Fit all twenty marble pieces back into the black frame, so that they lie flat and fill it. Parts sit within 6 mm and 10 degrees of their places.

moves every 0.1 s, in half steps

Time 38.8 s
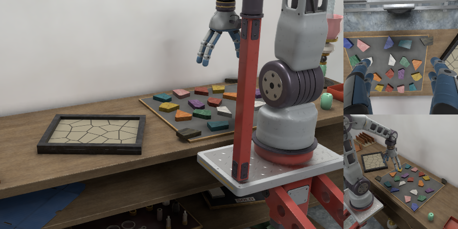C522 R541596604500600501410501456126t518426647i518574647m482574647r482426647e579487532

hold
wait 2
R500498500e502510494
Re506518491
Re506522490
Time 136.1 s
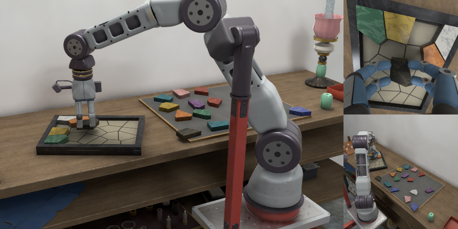C522 R435641579500600501479499598031t519475631i518522631m482528630r482471630e520551555

hold
R500498500499500502500
hold
R500502500t500507497i500489495m500489496r500511496
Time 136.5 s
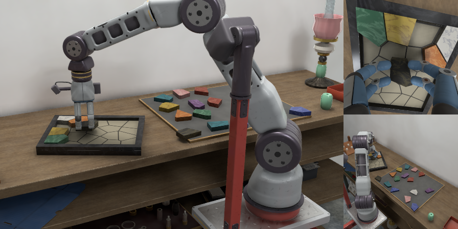C522 R434642578499600501480499598031t519475631i518522631m482528630r482471630e520551555

R499512502500502500500t500502499i500496499m500496499r500504499
R498524504501504498500t500499500i500501500m500501500r500499500
R501522503
R500514500t500498500
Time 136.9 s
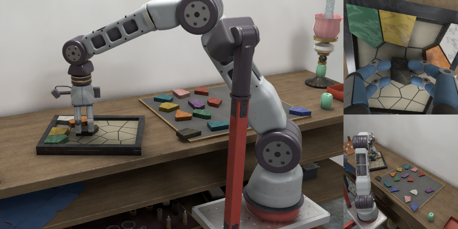C522 R434646579500600501482499598032t519474630i518522631m482529630r482471631e519552556

R500506500499500502500t500496500i500507500m500504502r500496502
R500502500501500503500t500493503i500512503m500507507r500493507
R500496500507500503500m500506505r500494506
R501494498516498504500m500502501r500498502
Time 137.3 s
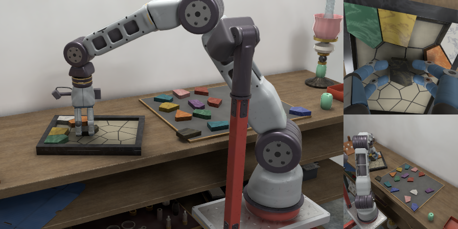C522 R434646579499600503482497598049t519467633i518532633m482535636r482464636e519551555

R503492499520490504500t499498501m500499498r500501499
R503492497518480503500r500502497
R502496501512474503500
R502498505504470502500
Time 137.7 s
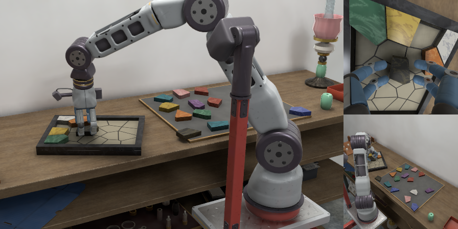C522 R434645579495599515470484594052t518466634i518534634m482534634r482466634e522549552

R501500507499468502500
R501500507500468500500
R501500507500468500500
R499500508500472500500
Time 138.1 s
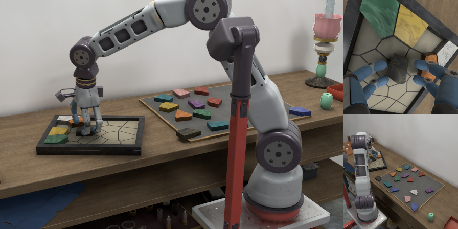C522 R434645580491599513449484584053t518466634i518534634m482534634r482466634e524548552

R495500511500482500500
R490500513
R484500517
R481502520
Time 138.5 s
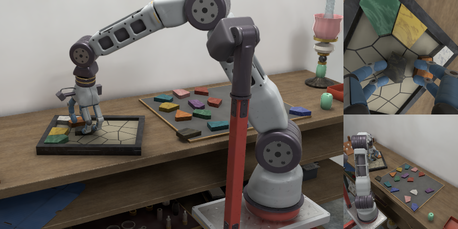C522 R433645583490599513442484580053t518466634i518534634m482534634r482466634e523549554

R482502523
R483500521
R485500516
R489500511
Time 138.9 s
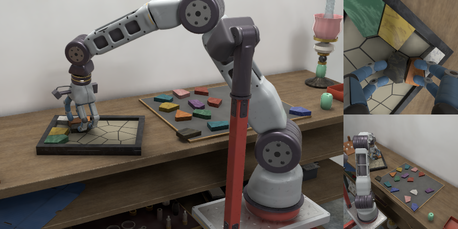C522 R429645587490599513442484580053t518466634i518534634m482534634r482466634e519552556

R494500509
R496502505
hold
R499500502
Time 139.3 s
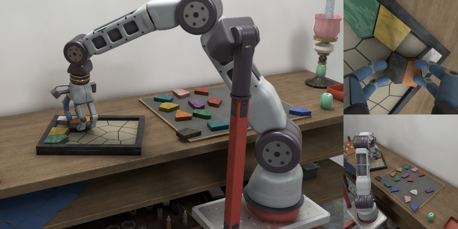C522 R428645588490599513442484580053t518466634i518534634m482534634r482466634e518552557

hold
hold
hold
R502496496t500498504i500503505m500504505r500497505
R504490495
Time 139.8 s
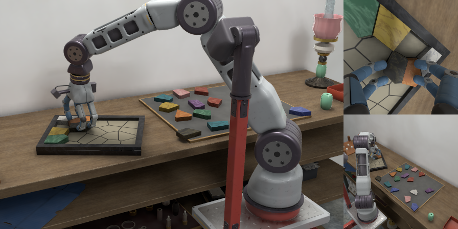C522 R428645589490599513442484580053t518465634i518534634m482534634r482465634e519552557

R503476497i500502503m500502503r500498503
R507464503500496500500
R533466520498486499500
R563476536496478498500
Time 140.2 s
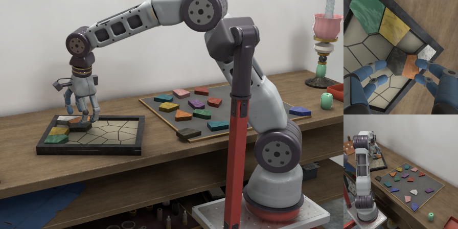C522 R431639590490599512439484577058t518464638i518537638m482538638r482463638e523549556

R584486547496472498500t500499500
R594492551497468497500
R599498553497466497500
R599500553497466497500
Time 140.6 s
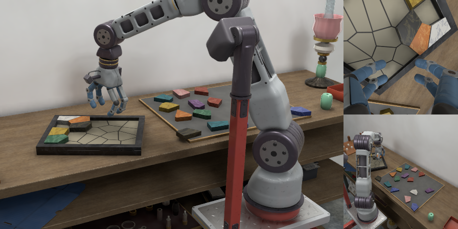C522 R448637599489599508424487564058t518463638i518537638m482538638r482463638e537543559

R597498552499466497500
R597498554500466496500
R599498555500466496500
R597500552498466495500
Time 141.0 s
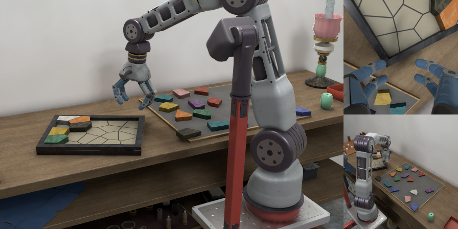C522 R472637611490599503409490540059t518463638i518537638m482538638r482463638e548540559

R597500552500466496500
R597500554500466496500
R599498553500466496500
R597500552500466494500
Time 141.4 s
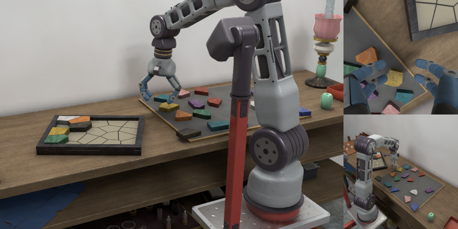C522 R493637623493600500402493516059t518463638i518537638m482538638r482463638e557538560

R597500552502466494500
R597500554502466496500
R597500552500466496500
R597502552500466494500
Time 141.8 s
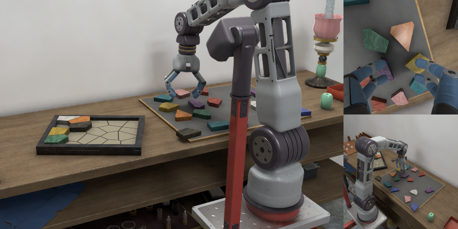C522 R515637634496600499401496491059t518463638i518537638m482538638r482463638e562537562

R599504553502466494500
R596508552504466495500
R581516544503470497500
R564524534502476496500
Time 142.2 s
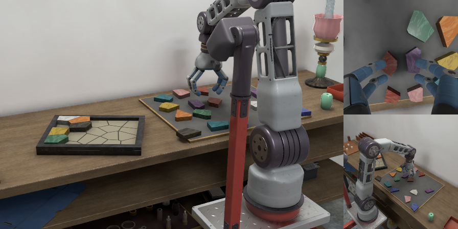C522 R535639644498600500406498467059t518463638i518537638m482538638r482463638e566538565

R539526520502482496500
R518522509502490496500
R505514504501496498500
hold
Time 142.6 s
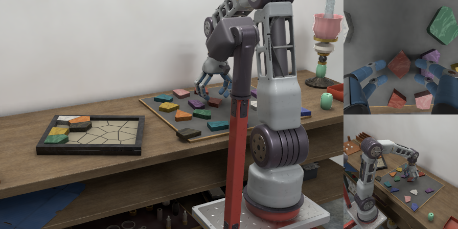C522 R540643647500600500409500459059t518463638i518537638m482538638r482463638e566539569

hold
hold
R501512498t500503495i500497495m500496495r500503495
R502526496503498499500t500505493i500495493m500495493r500505493
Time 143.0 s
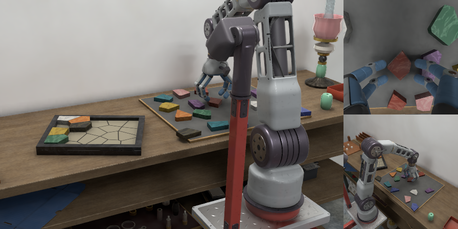C522 R540645647501600500409501458054t518465635i518535635m482535635r482465635e566539569

R502530496i500495494m500495494r500505494
R499524497i500495497m500496497r500505497
R500514500i500496499m500496499r500505499
R500506500t500501500i500496500m500496500
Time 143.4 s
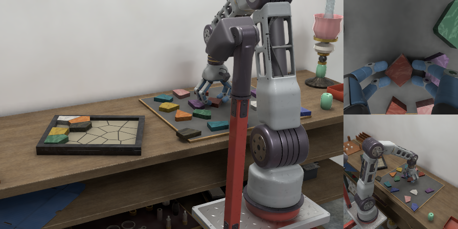C522 R540649647501600501409501458046t518468631i518530631m482530631r482470631e565539570

Rt500503500i500495500m500495500r500505500
Rt500504500i500495500m500495500r500505500
Ri500499500m500495500r500500499
Rt500504499m500500499r500500499
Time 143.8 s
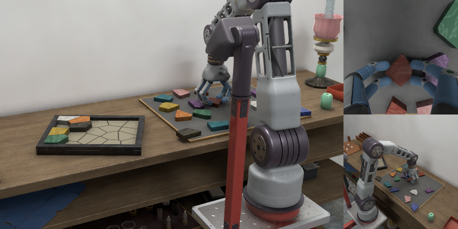C522 R540649647501600501409501458039t518472631i518527631m482526631r482472631e565539570

Rt500505499i500500499
Rt500505500
Rt500499500i500499499m500499500
Rt500501498i500492497m500492497r500506498
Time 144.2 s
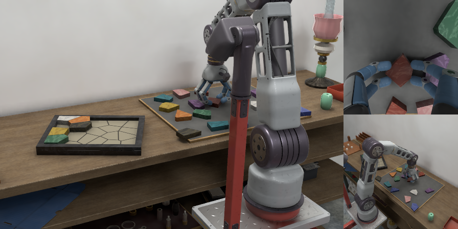C522 R540650647501600501409501458036t518474631i518527630m482527631r482472630e565539570

Rt500505497i500486495m500486495r500512496
Ri500488496m500489496r500511496
Ri500489496m500490496r500512496
R500496500
R500490500
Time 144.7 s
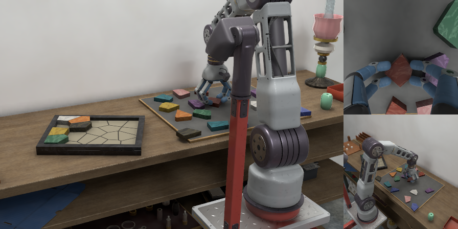C522 R540649647501600501409501458036t518474630i518526630m482525630r482472631e565539570

R500476500500502500500
R496466498500506500500
R481464492500516500500
R466468484500526500500t500507497i500488495m500489496r500513495
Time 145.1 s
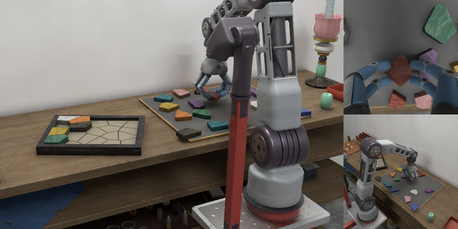C522 R538642646501600501406501466036t518474630i518526630m482525630r482472631e566538567

R453476477500532500500t500508497i500486494m500487495r500515494
R446484474498536499500t500509496i500485493m500486494r500516493
R440492473498538499500
R440496471499538502500
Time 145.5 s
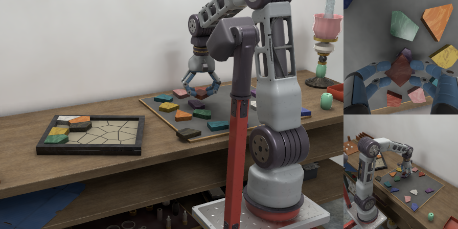C522 R526640640502600501400502492036t518474630i518526630m482525630r482472631e563538565

R441498470499538502500
R440498471500538500500
R440500472500536500500
R440500471499536502500
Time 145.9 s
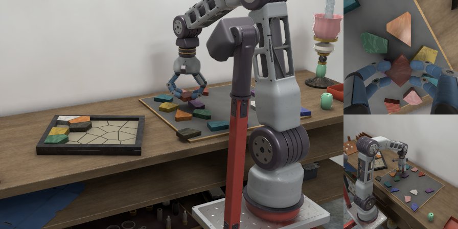C522 R513639634501600501402501520036t518474630i518526630m482525630r482472631e560538563

R440500471497538501500
R440500471498538499500
R440500471500538500500
R440500471500538500500
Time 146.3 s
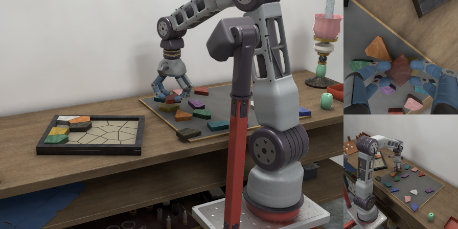C522 R500639628501600500412501547036t518474630i518526630m482525630r482472631e556539564

R440498471499538502500
R440500471499538502500
R440500471500538500500
R440500471500536500500
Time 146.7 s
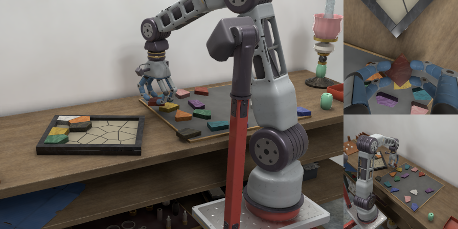C522 R487639622501600500428501570036t518474630i518526630m482525630r482472631e550540564

R441500470500536500500
R440500471500538500500
R440500471500538500500
R440500471499538502500
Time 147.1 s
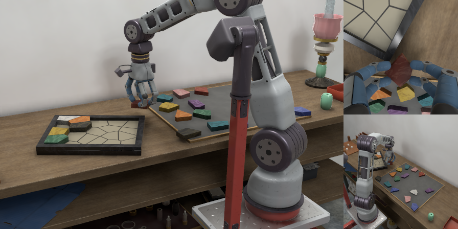C522 R476639616501600500447501585036t518474630i518526630m482525630r482472631e544542564

R442500472499538502500
R442500472500538500500
R440500471500536500500
R440500471500536500500
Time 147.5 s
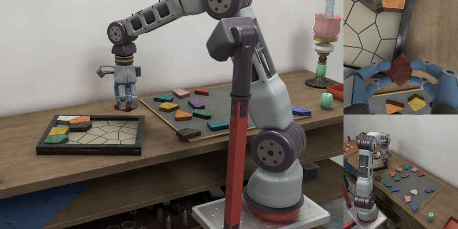C522 R461639609500600500476500597036t518474630i518526630m482525630r482472631e537544564

R440500471500538500500
R440500471500538500500
R440500471500538500500
R440500471500538500500
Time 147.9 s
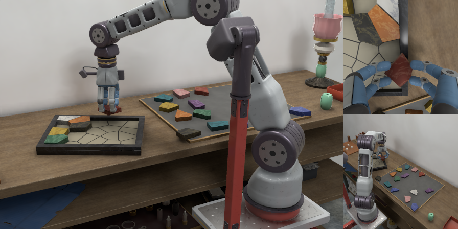C522 R450639604500600500501500600036t518474630i518526630m482525630r482472631e529548564

R440500471501538503500
R441500470501536503500
R442500472500536500500
R440500471500538500500
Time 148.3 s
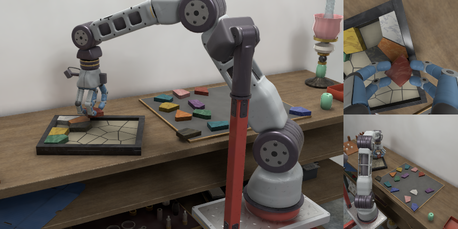C522 R436639597500600500532500595036t518474630i518526630m482525630r482472631e520552563

R440500471500538500500
R440500471500538500500
R442504472500538500500
R442504472500536500500
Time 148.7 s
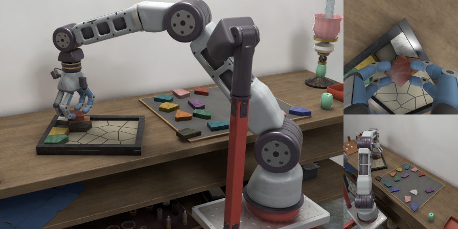C522 R424639592500600501555500584036t518474630i518526630m482525630r482472631e511559562

R450506475500532500500
R461508480500526500500
R474510485500518500500
R485510494500512500500
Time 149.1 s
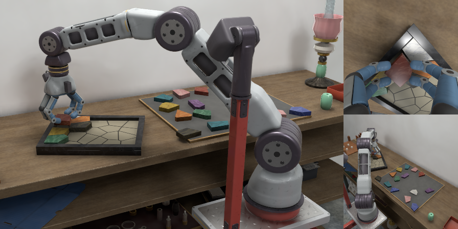C522 R415641587500600501571499571036t518474630i518526630m482525630r482472631e504564561

hold
R500502500
hold
hold
R497500501501500503500
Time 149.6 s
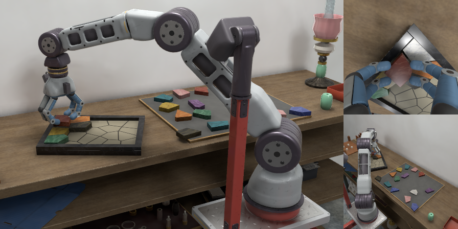C522 R415642587500600501572500570036t518474630i518526630m482525630r482472631e503565561

R497502503
hold
R500504500
R500504500
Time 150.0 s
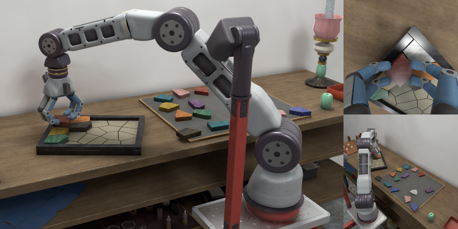C522 R414643588499600501572500570036t518474630i518526630m482525630r482472631e503565561

R500506500
R500510500
R500512500
hold
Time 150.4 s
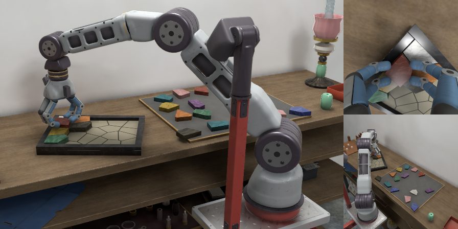C522 R414645588499600501572500570036t518474630i518526630m482525630r482472631e503565562

R500500500
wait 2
R500500500t500505498i500492497m500493498r500509497
Rt500499500i500499500m500499500r500501500
Ri500501500m500501500r500499500
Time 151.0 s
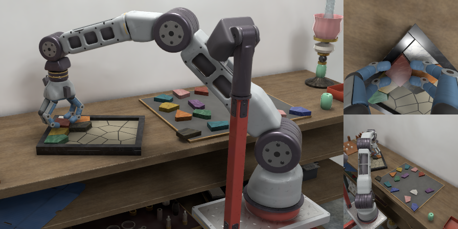C522 R414645588499600501572500570036t518474630i518526631m482525631r482472631e503565561

Rt500499500
Rt500498500i500502500m500502500r500498500
Rt500496500i500505500m500506500r500496501
Rr500497500
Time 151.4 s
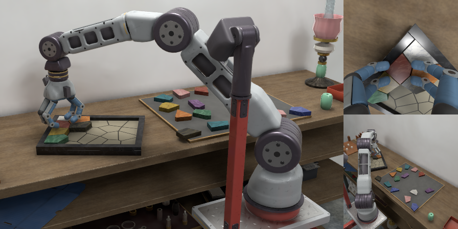C522 R414645588499600501572500570043t518471630i518529631m482529631r482469631e503565561

Rr500499500
hold
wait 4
R500498500
R500494500
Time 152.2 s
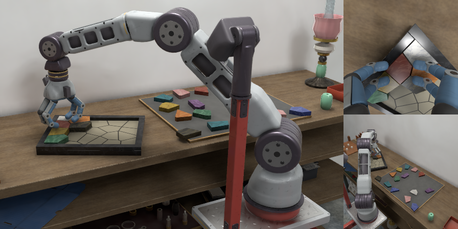C522 R414645587499600501572500570046t518469630i518531631m482531631r482468631e503565562

R500492500
R500490500
R500486500
R500488500
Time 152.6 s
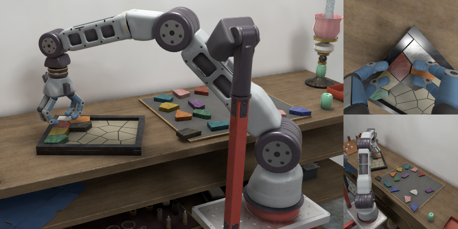C522 R414642588499600501572500570046t518469630i518531631m482531631r482468631e503565561

R500494500
hold
hold
hold
R508492501500496500500t500497503i500503503m500502503r500498502
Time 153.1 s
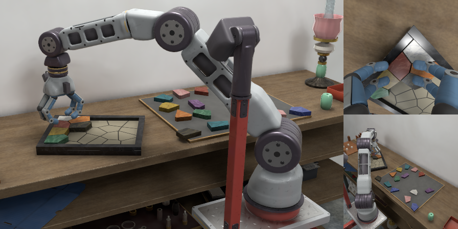C522 R414642588499600501572500570046t518469630i518531631m482531631r482468631e503565561

R519482501500490500500t500494507i500506507m500506507r500494506
R537478504500484500500t500494507i500506508m500506508r500494508
R556482505500478500500i500504505m500504505
R579486508500470500500
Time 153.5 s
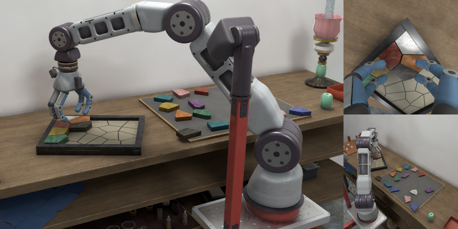C522 R422638588499600501563500577059t518463638i518538639m482538639r482462639e510559561

R593490510500464500500t500498502
R599494510500462500500t501500500
R599498510498462499500
R599498510499462497500t501500500
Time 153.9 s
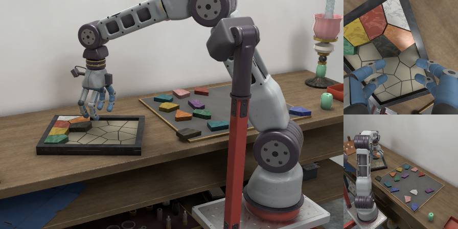C522 R445637591499600500537500593060t519463638i518539639m482538639r482462639e527548559

R601498513501464498500t500499501
R599498512500464500500
R599498512500462500500
R599498510501462498500
